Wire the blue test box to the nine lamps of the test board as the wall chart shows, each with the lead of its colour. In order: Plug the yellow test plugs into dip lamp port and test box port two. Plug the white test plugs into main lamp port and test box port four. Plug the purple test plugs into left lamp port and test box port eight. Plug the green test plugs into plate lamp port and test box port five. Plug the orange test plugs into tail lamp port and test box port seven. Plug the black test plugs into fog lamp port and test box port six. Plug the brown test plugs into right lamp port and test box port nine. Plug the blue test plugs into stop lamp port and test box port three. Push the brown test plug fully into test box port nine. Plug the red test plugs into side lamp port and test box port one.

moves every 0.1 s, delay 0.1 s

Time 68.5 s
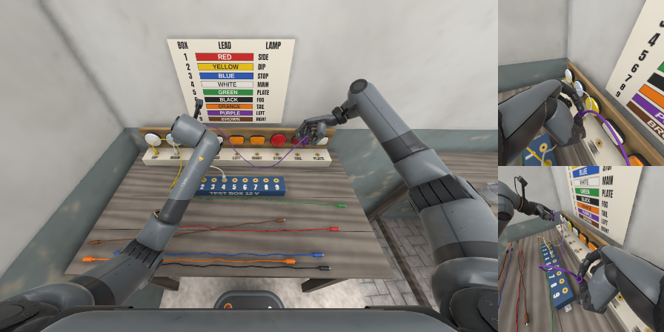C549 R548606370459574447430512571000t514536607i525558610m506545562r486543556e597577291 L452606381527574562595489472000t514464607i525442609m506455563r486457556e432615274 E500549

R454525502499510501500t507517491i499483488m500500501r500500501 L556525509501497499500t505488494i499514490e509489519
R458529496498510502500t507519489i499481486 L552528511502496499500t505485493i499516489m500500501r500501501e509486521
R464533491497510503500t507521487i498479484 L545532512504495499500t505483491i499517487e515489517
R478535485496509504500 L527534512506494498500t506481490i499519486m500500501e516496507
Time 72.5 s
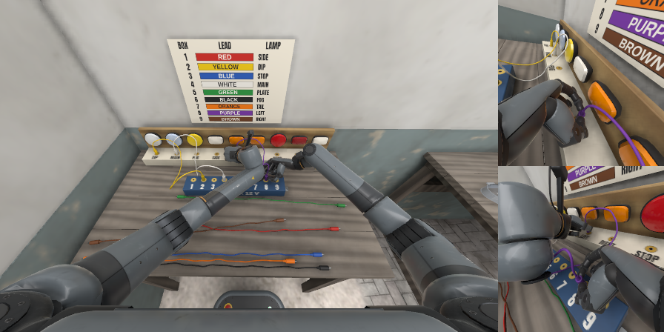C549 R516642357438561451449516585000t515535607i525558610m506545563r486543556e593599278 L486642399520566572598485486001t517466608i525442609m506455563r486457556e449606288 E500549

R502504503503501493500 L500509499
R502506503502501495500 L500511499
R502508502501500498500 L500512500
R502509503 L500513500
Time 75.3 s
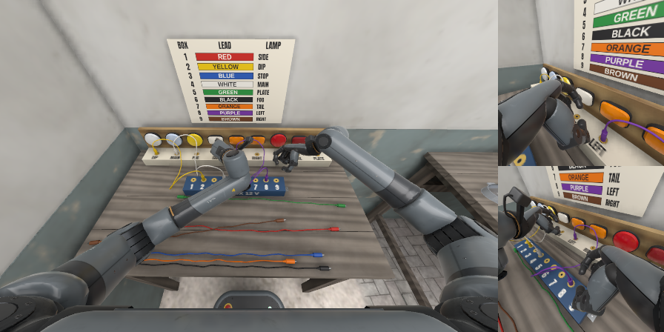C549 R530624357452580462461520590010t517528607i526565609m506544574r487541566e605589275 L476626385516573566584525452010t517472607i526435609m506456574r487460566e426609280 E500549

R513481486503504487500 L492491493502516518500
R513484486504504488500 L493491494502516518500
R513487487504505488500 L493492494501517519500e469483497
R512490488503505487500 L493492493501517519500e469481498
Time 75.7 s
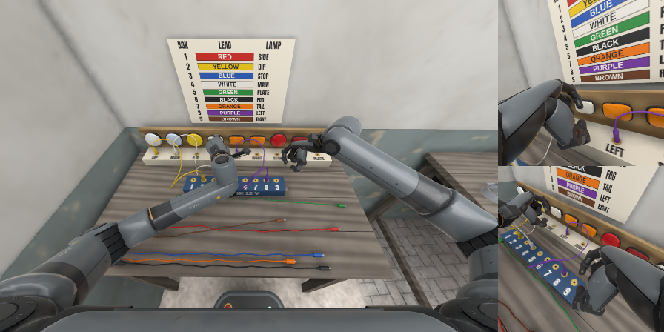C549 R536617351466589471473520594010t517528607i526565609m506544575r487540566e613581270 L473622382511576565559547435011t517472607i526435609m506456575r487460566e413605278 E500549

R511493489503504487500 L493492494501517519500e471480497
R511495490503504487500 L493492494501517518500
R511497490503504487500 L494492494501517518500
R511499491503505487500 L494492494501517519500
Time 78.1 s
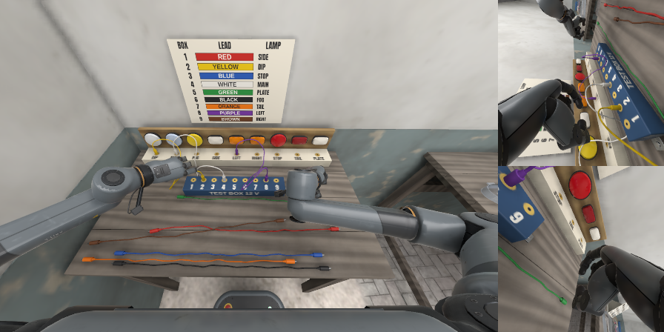C549 R562629335558581494523491597010t517528607i526565609m506544575r487540566e610582274 L438619346499567574403519482011t517472607i526435609m506456575r487460566e371566237 E500549

R508523495503504489500 L468537469500505500500
R508527495503504489500 L472544478500504501500
R507528497503503491500 L483545496
R505526499502502494500e491510503 L494542514500501500500
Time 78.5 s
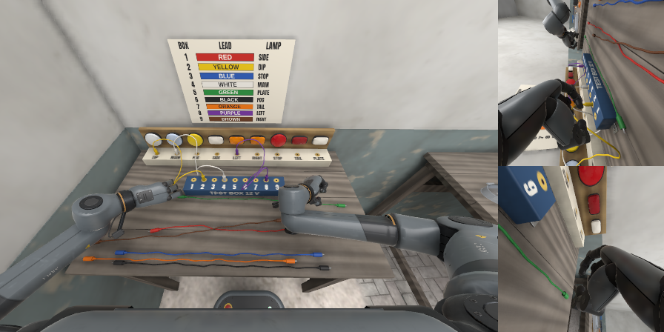C549 R566640334570571493527483595010t517528607i526565609m506544575r487540566e606588275 L426635335505567574402518490011t517473607i526435609m506456575r487460566e378582218 E500549

R503522499501501496500e493507502 L499531523
R501517500500501498500e494506501 L500520523
R501513499 L500511518
R501508499500500500500 L501506512
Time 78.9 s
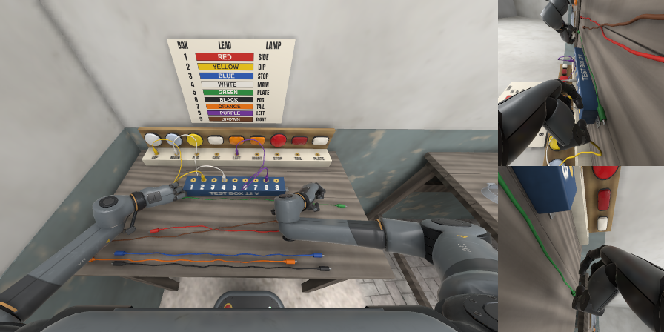C549 R567648333574567493528480594010t517528607i526565609m506544575r487540566e603591275 L426648343506567574402519491011t517473607i526435609m506456575r487460566e383593224 E500549

R500504499 L501503506
R500501500
hold
hold
hold
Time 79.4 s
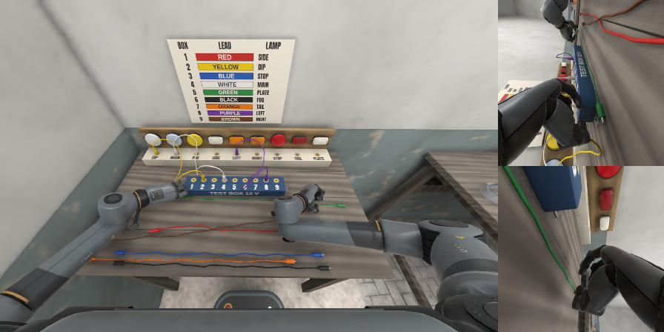C549 R567650333574567493527480594010t517528607i526565609m506544575r487540566e602592275 L426649346506567574402518491011t517473607i526435609m506456575r487460566e384595228 E500549

L500503500
L500506499499499500500
L500511499
L500514500499500499500
L501513500
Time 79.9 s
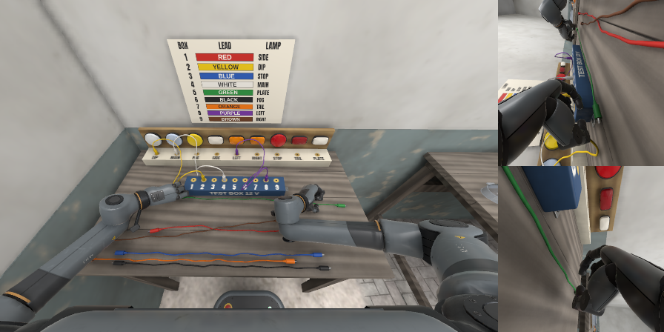C549 R567650333573567493527480594010t517528607i526565609m506544575r487540566e602592275 L426651345505568574402518490011t517473607i526435609m506456575r487460566e384596228 E500549

L501510500
L500507500
L499504500
L496504500
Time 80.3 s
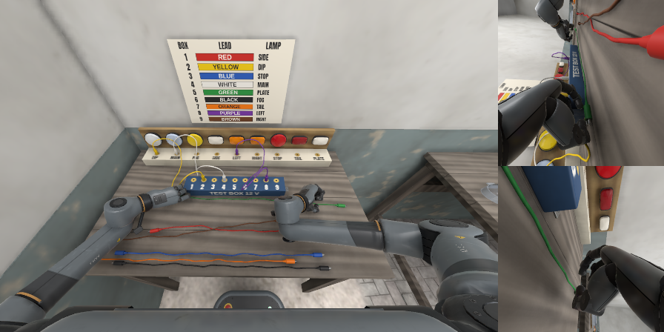C549 R567650333573567493527480594010t517528607i526565609m506544575r487540566e602592276 L426656345506568573402520490011t517473607i526435609m506456575r487460566e386599229 E500549

L491503500
L485502501
L479502501
L476501500i500501500
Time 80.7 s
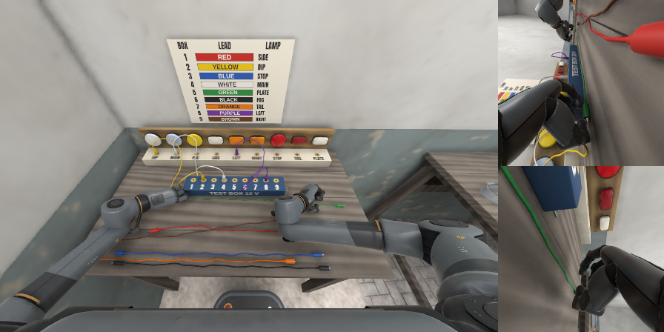C549 R567650333573567493527480594010t517528607i526565609m506544575r487540566e602592275 L423656345507568573402520491011t517473607i526434609m506456575r487460566e386598228 E500549

L475501499
L475500500
L476499500
L477499500
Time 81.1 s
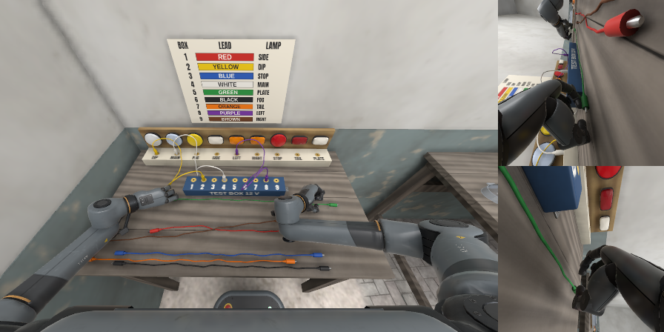C549 R567650333573567493527480594010t517528607i526565609m506544575r487540566e602592275 L413657345506568573402519490011t517473607i526435609m506456575r487460566e385597228 E500549

L477500499
L477500499
L479499500
L485500500
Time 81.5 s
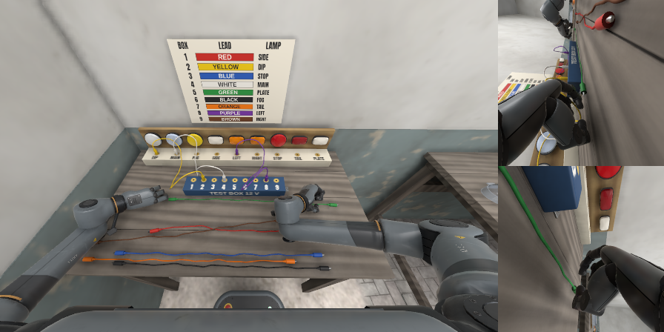C549 R567650333573567493527480594010t517528607i526565609m506544575r487540566e602592275 L402657344506568573402520490011t517473607i526435609m506456575r487460566e384596229 E500549

L490499500
L496494500500498500500
L500489499500496500500
L503487498500492501500
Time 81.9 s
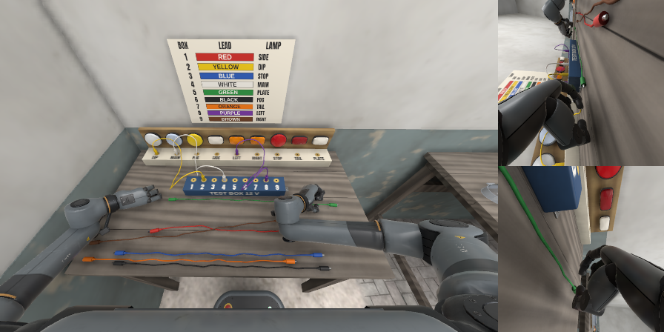C549 R567650333574567493527480594010t517528607i526565609m506544575r487540566e602592275 L397656344505568573403520489011t517473607i526435609m506456575r487460566e384595229 E500549

L504487498500487501500
L504489498500482500500
L505491498501479500500
L506493497501477500500
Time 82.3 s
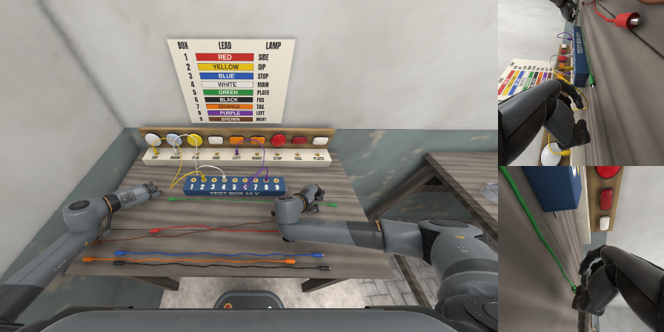C549 R567650333574567493527480594010t517528607i526565609m506544575r487540566e602592275 L398650344491568572406519470011t517473607i526435609m506456575r487460566e383593222 E500549

L505494498500476500500
L505496499500476500500
L505497500501476500500
L505498500501476500500e487483514
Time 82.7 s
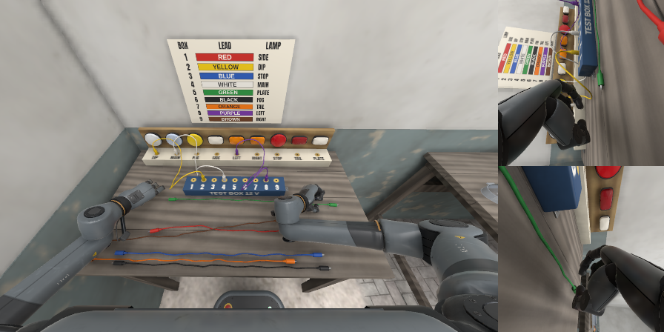C549 R567650333574567493527480594010t517528607i526565609m506544575r487540566e602592276 L399648343466568565423518439011t517473607i526435609m506456575r487460566e382589217 E500549

L504498500500476500500e490489519
L502499500500476501500e498503517
L501501500500476501500
L501501500499476501500
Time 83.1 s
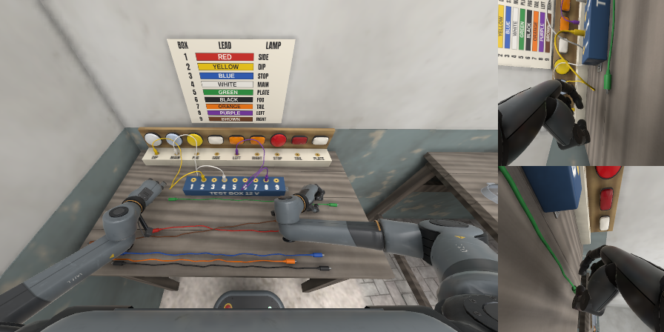C549 R567650333574567493527480594010t517528607i526565609m506544575r487540566e602592275 L400647342445568549449519416011t517473607i526435609m506456575r487460566e379585224 E500549

L501501501499476501500
L501502502500476501500
L501503502500477501500
L500503502499480500500
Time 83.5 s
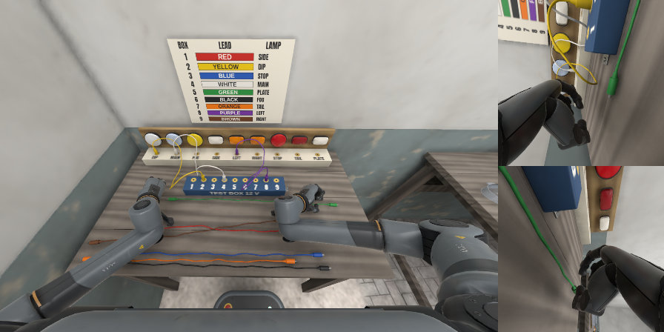C549 R567650333573567493527480594010t517528607i526565609m506544575r487540566e602592275 L400647342431567526482519403011t517473607i526435609m506456575r487460566e386598230 E500549

L500504502500483500500
L500505502500487501500
L501505501500490501500
L501507501500493500500
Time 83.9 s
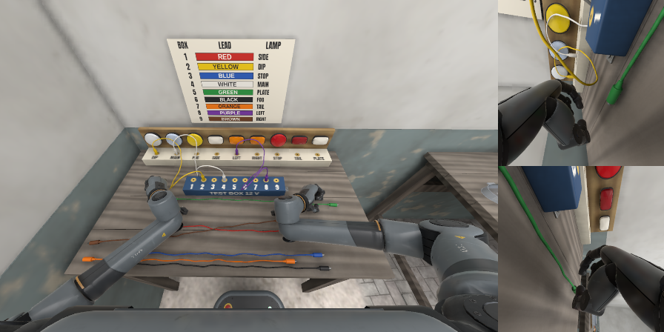C549 R567650333573567493527480594010t517528607i526565609m506544575r487540566e602592275 L400649342426567507508519402011t517473607i526435609m506456575r487460566e395608237 E500549

L500507501500495500500e505503507
L499504500
hold
hold
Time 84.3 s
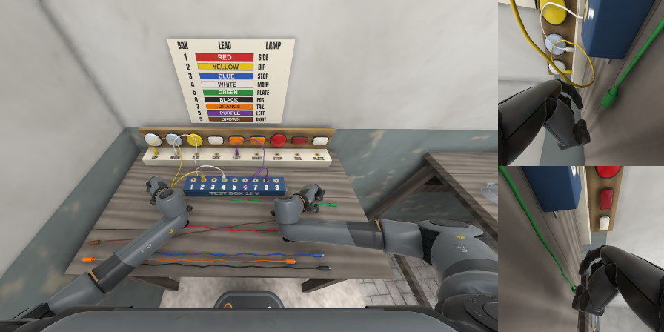C549 R567650333573567493527480594010t517528607i526565609m506544575r487540566e602592275 L400651342426567501515519403011t517473607i526435609m506456575r487460566e397610240 E500549

hold
hold
R501494498 L502494498
R503487496 L503486496500499500500
R504479493e508503486 L504478494500498500500
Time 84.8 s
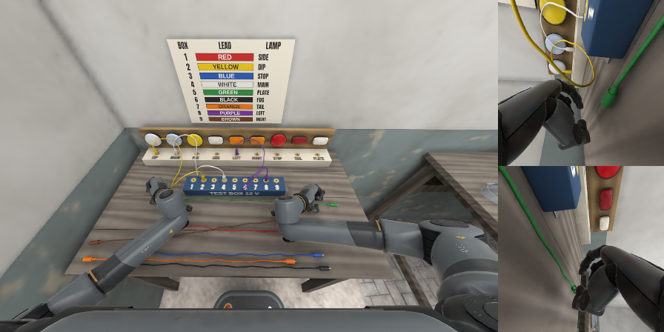C549 R568649333574567493527480594010t517528607i526565609m506544575r487540566e603592275 L401650342426567501515519403011t517473607i526435609m506456575r487460566e397610239 E500549

R505473491500499500500e505521466 L507471492500497499500
R509464489e502530454 L510462489500496499500
R513452486e498529452 L513451487500495499500
R520451489500499499500e500518459 L518450488500491498500
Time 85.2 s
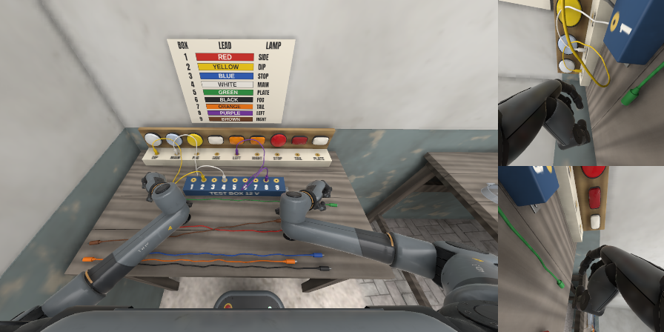C549 R570637329573568493527480594010t517528607i526565609m506544575r487540566e605598262 L403638338426568498520519404011t517473607i526435609m506456575r487460566e397610239 E500549

R528461496e510500472 L525459492500486497500
R529489506500499499500 L526488501500484497500e542523527
R523526516500499499500 L521527511500486497500e552527514
R515547517500499499500 L515549514500489498500
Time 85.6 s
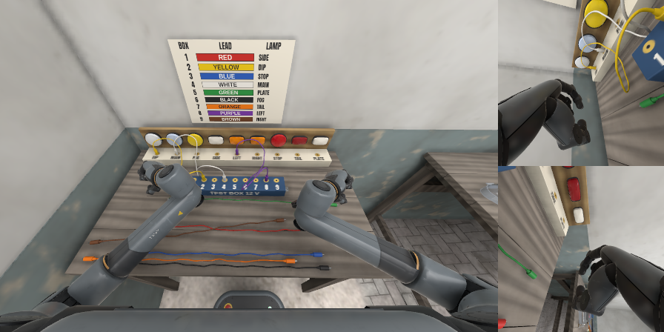C549 R581622328573568494525480595010t517528607i526565609m506544575r487540566e608601250 L413622335431571486537519409011t517473607i526435609m506456575r487460566e407616248 E500549

R508548512 L509550511500493499500
R503541506501499500500 L504543506501497499500
R501534502 L501535501501499499500
R501525501 L501525500
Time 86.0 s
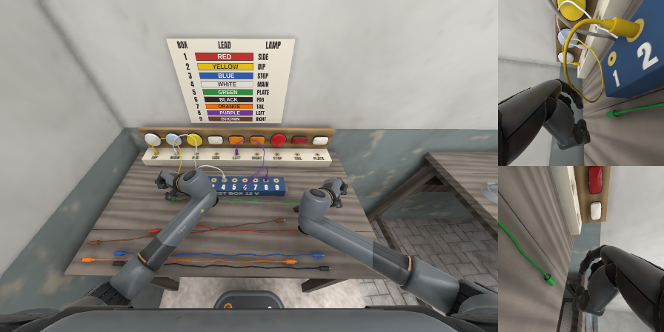C549 R585641333574567495524480595010t517528607i526565609m506544575r487540566e606603248 L418642339435572479548518414011t517473607i526435609m506456575r487460566e419621249 E500549

R501517501 L501517500500500500500
R500510501 L501510500
R499504500
hold
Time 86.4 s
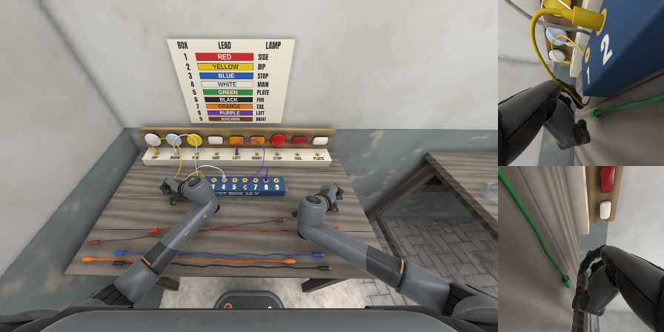C549 R585650334574567496524480595010t517528607i526565609m506544575r487540566e604605247 L418651339435572478548518414011t517473607i526435609m506456575r487460566e420621248 E500549

hold
hold
hold
R500502499t501501500i500499500 L500502501t500501500i500499500
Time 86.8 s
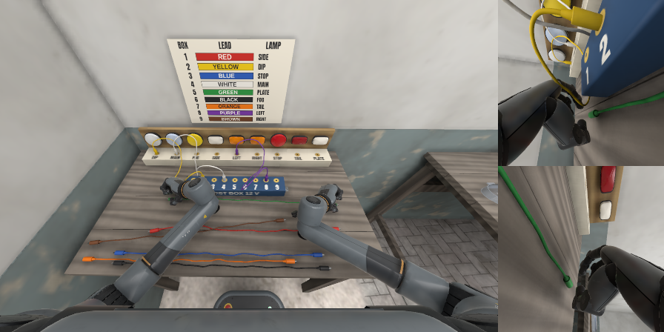C549 R585650334574567496524480595010t517528607i526565609m506544575r487540566e604605247 L418651339435573478548518414011t517473607i526435609m506456575r487460566e420621248 E500549

R500505499t501507497i499493497m500500498r500500499e501498501 L499505501
R500508498t500502500i500498500m500500499r500500501 L500508501
R500509499499499500500t501508497i500493497m500500498r500500499 L500511500500499500500
R499510499t499498502i500502502m500500501r500500501 L500511500
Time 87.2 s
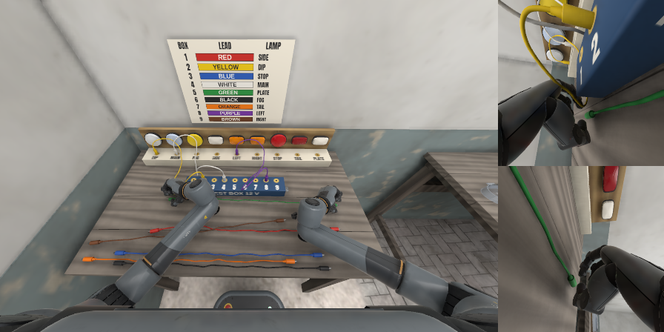C549 R586653333574567496524480595004t518531606i525561607m506544574r487540566e605605247 L418654340435573478548518414012t517473607i526434609m506456575r487460566e421621249 E500549

R499509500500500500500t500501500i500498500r500500499 L500509500
R500507500t499496502i500504502r500500501 L500507500
R500505500t500498501m500500501 L500506500
R500504500 L500505500
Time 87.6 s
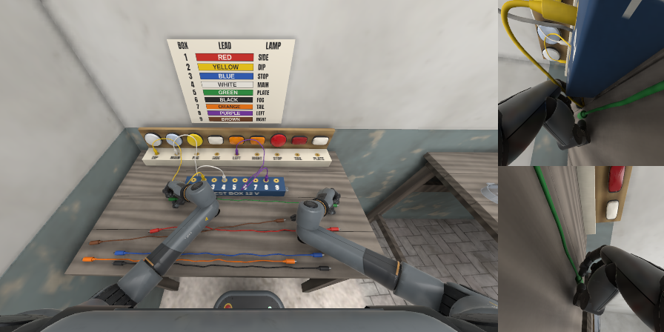C549 R585656333574567496523480595004t517531607i525561608m506544574r487540566e603606247 L418658340435573478549518415012t517473607i526434609m506456575r487460566e422622249 E500549

R500503500 L500504500
R500502500 L500504500500500499500
Rt500499500
hold
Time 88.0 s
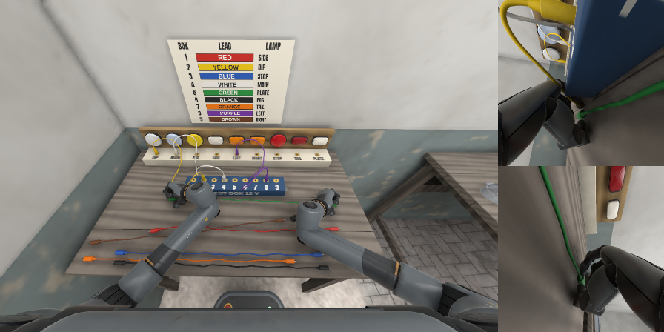C549 R585657333574567496523480595006t517531607i525562608m506544575r487540567e603606248 L418658340435573479549518415012t517473607i526434609m506456575r487460566e422622249 E500549

hold
Rt500503500i500498501 Lt501498501i500502501
Rt500505501i500496501 Lt501496500i500505500
Rt500504500
Rt500503500i499495500 Lt500497500i500500499
Rt501500499i500498499 Lt500498500i500499500
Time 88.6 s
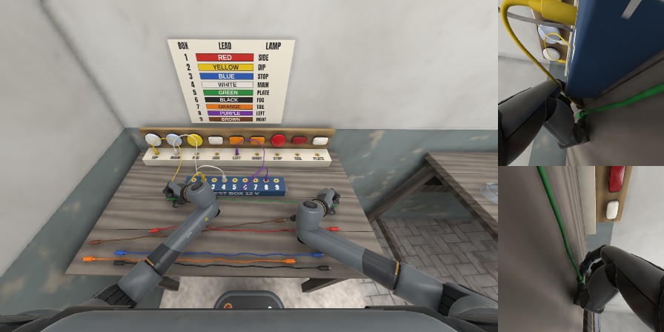C549 R585657333574567496523480595002t517534608i525561609m506544575r487540567e603606248 L418658340435573479549519415008t517470607i526436609m506456575r487460566e422622249 E500549

Rt501506497i499493496m500500497r500500498
Rt502512494i499488493r500500497 Lt500499500
Rt502513493i499487492m500500497 Lt500498500
Rt502513494i499486493m500500497r500500497
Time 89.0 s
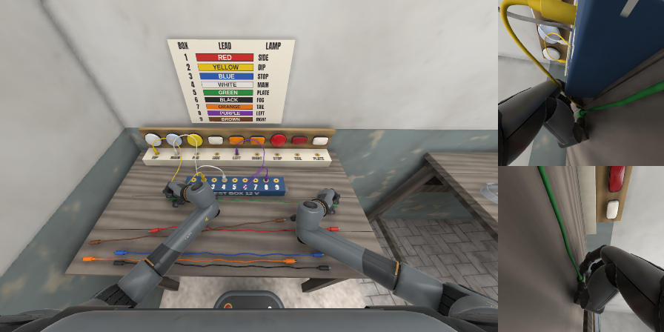C549 R585657333574567496524480595000t517535607i525560608m506544573r487540565e603606248 L418658340435573479549519415007t517468607i526434609m506456575r487460566e422622249 E500549

Rm500500497r500500497 Lt500498500
Rm500500497 Lt500498500
Ri499486492m500500497r500500497
hold
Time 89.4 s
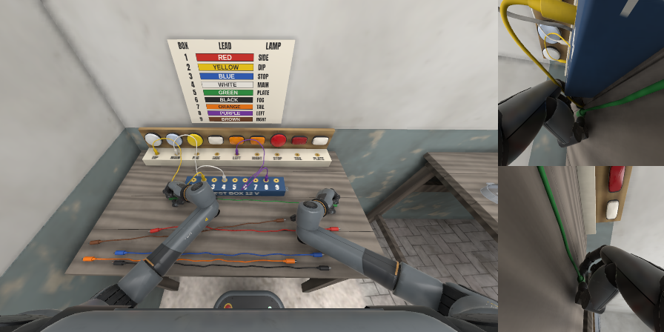C549 R585657333574567496523480595000t516536607i525559609m506544569r487540562e603606248 L418658340435573479549519415005t517466607i526434609m506456575r487460566e422622249 E500549

Rt504513494m500500497r500500497 Lt500498500
hold
Rm500500497r500501498
Lt500498500
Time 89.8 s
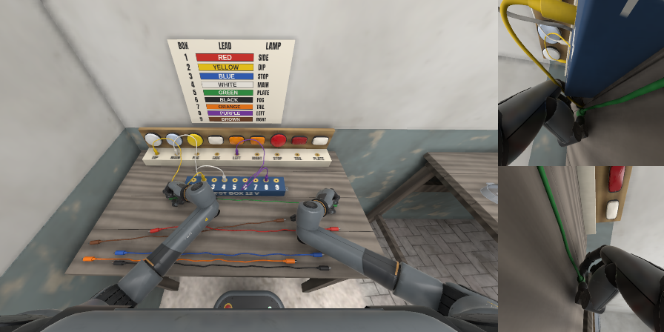C549 R585657333574567496523480595000t516536607i525559609m506544566r487540559e603606248 L418658340435573479549519415003t517465608i526434609m506456575r487460566e422622249 E500549

hold
Rm500501499r500501499 Lt500498500
Lt501498498i500505499m500500499r500500499
Lt501492495i499510496m500500497r500500497
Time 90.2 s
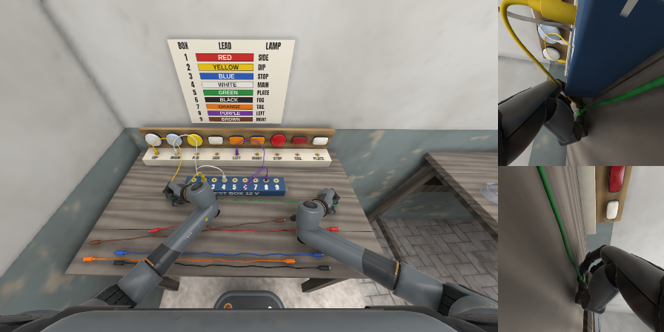C549 R585657333574567496523480595000t516536607i525559609m506544564r487542557e603606248 L418658340435573479549519415002t517463608i526434609m506456575r487460566e422622249 E500549

Lt502488492i499515493
Lt502489494m500500497r500500497
Lm500500497r500500497
Lm500500497
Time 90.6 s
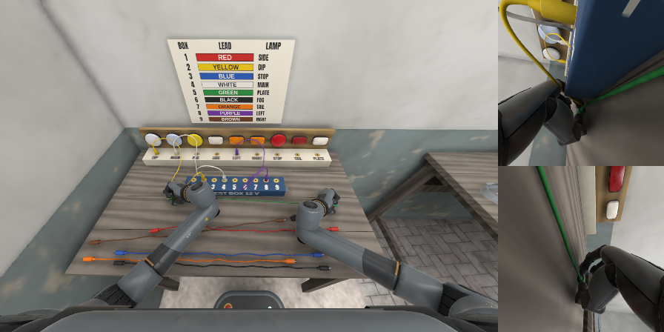C549 R585657333574567496523480595000t516536607i525559609m506545563r487542557e603606248 L418658340435573479549519415000t517461605i526436608m506456572r487460563e422622249 E500549

Lm500500497r500500497
L501503499i499514493m500500497r500500497
R500499500 L501501499
R500496500 L501497499t503490495m500500497r500499498
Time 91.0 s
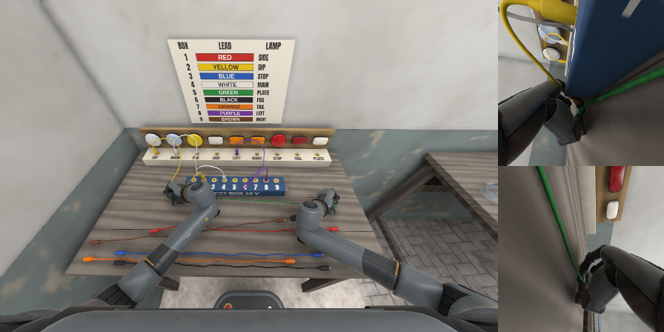C549 R585657333574567496523480595000t516536607i525559609m506545563r487542557e603606248 L418658340435573479549519415000t517460605i526436608m506456568r487459559e422622249 E500549

R499491500t505511495i499487492r500501499 L502492499
R498486500t504506498i499491495 L502487500t502491496i499513494m500500497r500499498
R498484500t504504499i500493496 L502484500t501495498i499509496r500499498
R498485500t503504498 L502485500t501497499i499507497m500499498
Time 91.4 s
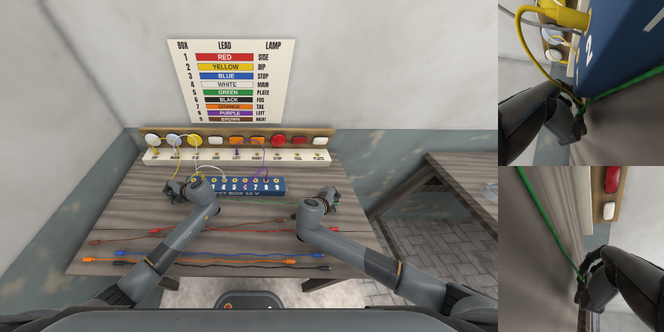C549 R585652333574567496523480595000t517535607i525559609m506545563r486543556e604605247 L419654340436573478549518415000t517461606i525437609m506456565r487458557e422622248 E500549

R498488500t502505498 L502488500r500499499
R498491500 L502491500r500499500
L501495500t501495498
R500499500
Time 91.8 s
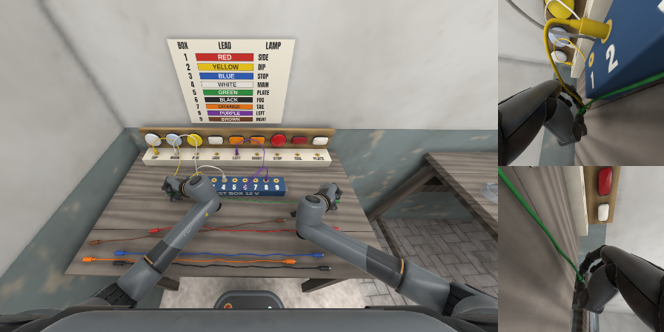C549 R584647333574567496523480595001t518534607i525559609m506545563r486543556e604605247 L420649340435573478549518415000t517462606i525437609m506455563r486457556e422622249 E500549

hold
hold
R500493499t501508497i499491495r500500501 L500493499t502493497i500509496e495499501
R499484498t501509496i499490494e505495501 L501484497500501500500t502492496i499509495
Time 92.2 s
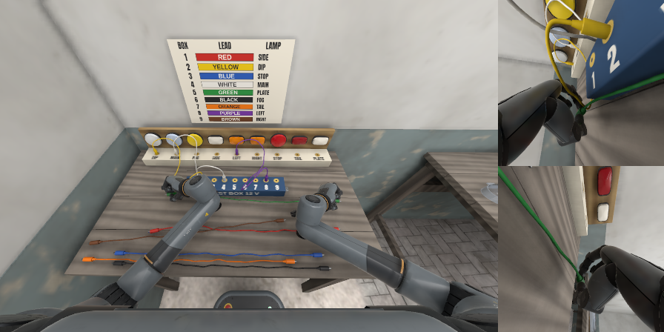C549 R584647333574567496523481595001t518534607i525559609m506545563r486543556e604605247 L420648340435573478549518415000t517461606i525437609m506455563r486457556e422622249 E500549

R499473496501501502500t501510496e507493500 L503473496499502498500i499510495
R500464497503503505500t502510496e507493498 L506465496498504495500
R501459499506506509500t503511495i499488493e505495498 L511458498496508490500t502491496i499511494
R502457502509508513500t503513494i499486492e503498498 L515456501494512485500t503488494i499513493
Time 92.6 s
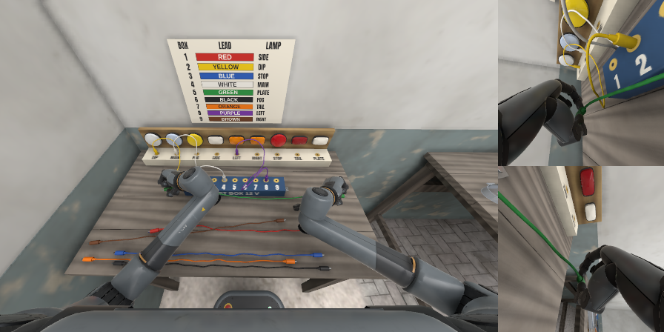C549 R584634332570572496527479594001t517535607i525559609m506545563r486543557e607602247 L422636338439576480545513412000t517461606i525437609m506455563r486457556e420621250 E500549

R502463506511509515500t504515493i499485490 L518462505493514482500t503486493i499515491
R503471508511509516500t504517491i499483488 L518470507493515482500t504484491i499517490
R503478510511509516500t504516492i499483489r500500499 L517476508493515482500t504482490i499519488
R503481511511510516500t503512495i499487492m500501499 L516480509493514481500t505481489i499520487
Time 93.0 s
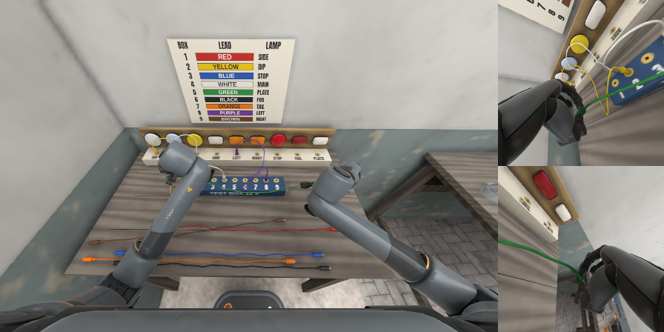C549 R584619335550586501545473585000t516535607i525559609m506545563r486543557e607602246 L430620341457588482526494404000t516461606i525437609m506455563r486457556e423620255 E500549

R504483513512510516500t503509496i499489493 L515482511493514481500
R505484515512509516500 L514483513493515482500t506481488i498521486
R506485517511509516500m500499500 L514485514493515482500e509491525
R506486519511509516500 L513486515493514481500e490486524
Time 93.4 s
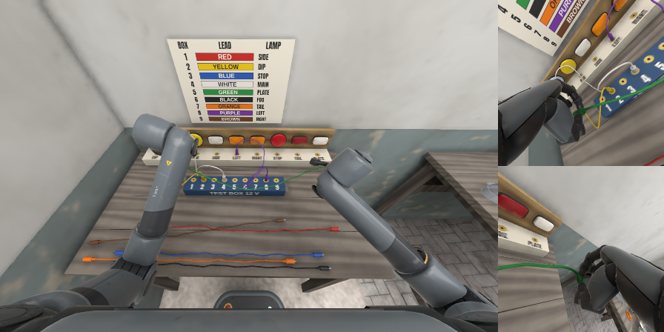C549 R585612341528595511564473572001t516535607i525559609m506546563r486543556e602607247 L437613346479595479500479402000t515460606i525438609m506455563r486457556e429619265 E500549

R506487520512509516500 L512486516493514481500e480483523
R506487521512510516500t503511496 L510487516494515481500e483482522
R507488523511510516500t503510496 L510488517494515481500e487482520
R508489524511509516500i499488492 L509489518493514481500e486480520
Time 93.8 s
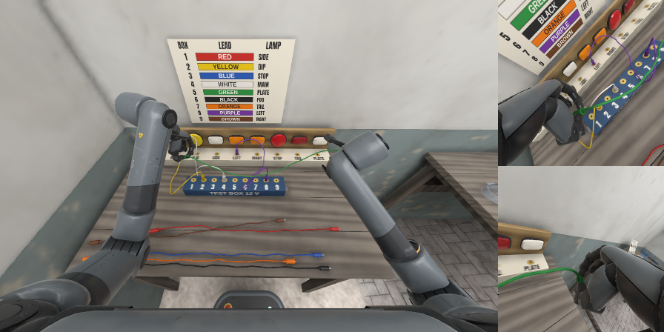C549 R588606351506597525580480557000t516535607i525559609m506545563r486543556e597611251 L444607352500596471471472409000t514460606i525438609m506455563r486457556e424612276 E500549

R508491525512509516500t504513494i499486491 L509490519493514481500e485479520
R508492526512510515500t504515493i499484490 L508491519493514481500e486477519
R507491526511509515500t505517491i499483488 L507491520493514481500e487474520
R507491526512509516500t505519490i499481486 L508492520493514480500e490472521
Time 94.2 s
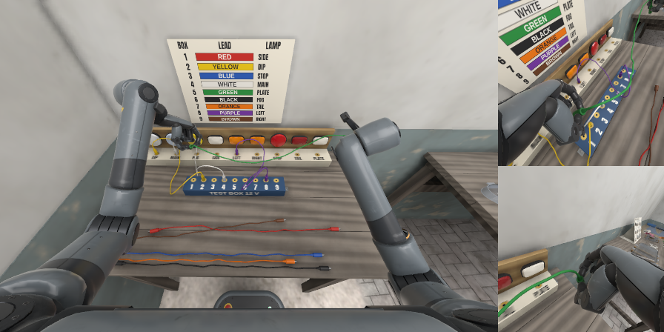C549 R591602363488590542590493543000t516535607i525559609m506545563r486543556e590613258 L448602360518589458444474421000t514460606i525438609m506455563r486457556e418602285 E500549

R508492526512510516500t505521488i498479484 L509493520493514480500e493470522
R507494526511509515500 L511494520494512482500e497468522
R501505523508508511500t506521488 L521505517496504487500e498480513
R494518519505507507500 L532519513497495492500e500498501
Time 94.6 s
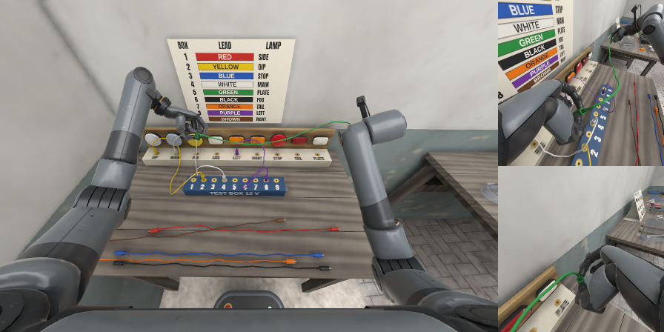C549 R593599375474577558595509530000t515535607i525559609m506545563r486543556e584613264 L454599368532577444424486437000t514460606i525438609m506455563r486457556e416588295 E500549

R489529515503505503500 L540531509498489496500
R486535514502504500500t506517491i499482487e490506497 L544538506499485499500
R486541515501506500500t505513494i499486490m500501500e489506498 L541544499497483500500t508481489
R488543517502508500500t505509496i499489492 L534545491494484499500
